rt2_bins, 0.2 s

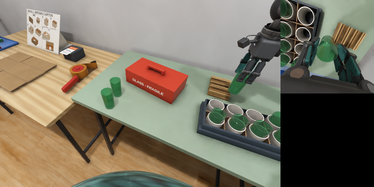R 650 -265 180, 1 0 -100, 99 -13 1, 49. Base. Camera 129 21 497, 69 19 -70, 26 -96 0

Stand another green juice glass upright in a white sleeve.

0 97 109 133 128 128 128 147 128 128 128
